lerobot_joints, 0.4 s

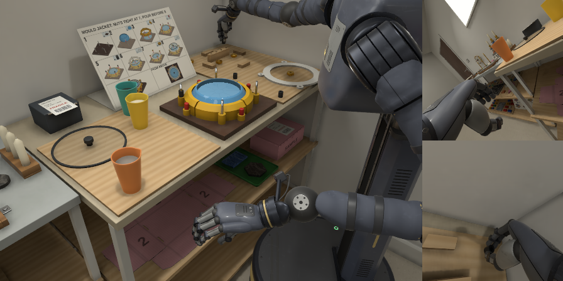R joints 42 62 -13 38 39 -56 22, 492 -803 866, 0 0 -100, 54 -84 1, 10, tips 15 32 124, 23 55 125, 6 58 125, -10 40 57, -21 40 52. L joints -45 31 10 128 -19 -24 53, 374 354 780, 50 7 -87, -86 -11 -50, 44, tips 15 -18 124, 21 -76 125, 4 -77 125, -12 -77 121, -27 -78 109. Torso joints 668. Base. Camera 291 866 1396, 13 -82 -56, -99 -15 -1
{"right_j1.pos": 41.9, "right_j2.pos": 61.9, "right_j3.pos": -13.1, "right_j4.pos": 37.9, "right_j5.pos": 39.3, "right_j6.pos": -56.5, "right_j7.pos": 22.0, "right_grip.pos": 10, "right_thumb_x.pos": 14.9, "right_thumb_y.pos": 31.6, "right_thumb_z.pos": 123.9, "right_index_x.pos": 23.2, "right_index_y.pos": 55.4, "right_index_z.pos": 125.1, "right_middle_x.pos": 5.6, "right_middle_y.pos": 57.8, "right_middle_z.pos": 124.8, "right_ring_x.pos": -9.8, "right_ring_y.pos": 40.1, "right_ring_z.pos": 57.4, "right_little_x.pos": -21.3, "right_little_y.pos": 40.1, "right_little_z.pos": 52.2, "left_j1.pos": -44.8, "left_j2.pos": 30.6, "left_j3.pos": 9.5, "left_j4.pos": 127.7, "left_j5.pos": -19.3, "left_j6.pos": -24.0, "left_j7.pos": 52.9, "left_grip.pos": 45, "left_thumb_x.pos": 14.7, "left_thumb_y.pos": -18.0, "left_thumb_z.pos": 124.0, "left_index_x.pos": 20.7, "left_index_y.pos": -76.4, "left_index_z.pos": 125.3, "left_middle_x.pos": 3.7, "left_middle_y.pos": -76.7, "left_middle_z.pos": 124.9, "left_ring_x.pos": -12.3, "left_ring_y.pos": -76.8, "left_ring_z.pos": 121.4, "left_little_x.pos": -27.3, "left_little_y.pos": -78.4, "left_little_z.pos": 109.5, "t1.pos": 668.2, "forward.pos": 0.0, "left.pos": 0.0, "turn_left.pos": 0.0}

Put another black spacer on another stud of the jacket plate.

{"right_j1.pos": 17.8, "right_j2.pos": 71.3, "right_j3.pos": -7.4, "right_j4.pos": 68.7, "right_j5.pos": 46.8, "right_j6.pos": -63.7, "right_j7.pos": 39.7, "right_grip.pos": 0, "right_thumb_x.pos": 15.9, "right_thumb_y.pos": 43.1, "right_thumb_z.pos": 120.9, "right_index_x.pos": 22.2, "right_index_y.pos": 49.4, "right_index_z.pos": 123.3, "right_middle_x.pos": 5.7, "right_middle_y.pos": 51.6, "right_middle_z.pos": 122.5, "right_ring_x.pos": -10.2, "right_ring_y.pos": 41.5, "right_ring_z.pos": 56.4, "right_little_x.pos": -21.4, "right_little_y.pos": 41.3, "right_little_z.pos": 51.1, "left_j1.pos": -44.9, "left_j2.pos": 30.6, "left_j3.pos": 9.6, "left_j4.pos": 127.8, "left_j5.pos": -19.3, "left_j6.pos": -24.1, "left_j7.pos": 52.9, "left_grip.pos": 46, "left_thumb_x.pos": 14.8, "left_thumb_y.pos": -17.7, "left_thumb_z.pos": 124.0, "left_index_x.pos": 20.7, "left_index_y.pos": -76.5, "left_index_z.pos": 125.3, "left_middle_x.pos": 3.7, "left_middle_y.pos": -76.7, "left_middle_z.pos": 124.9, "left_ring_x.pos": -12.3, "left_ring_y.pos": -76.9, "left_ring_z.pos": 121.4, "left_little_x.pos": -27.3, "left_little_y.pos": -78.5, "left_little_z.pos": 109.4, "t1.pos": 667.8, "forward.pos": 0.0, "left.pos": 0.0, "turn_left.pos": 0.0}
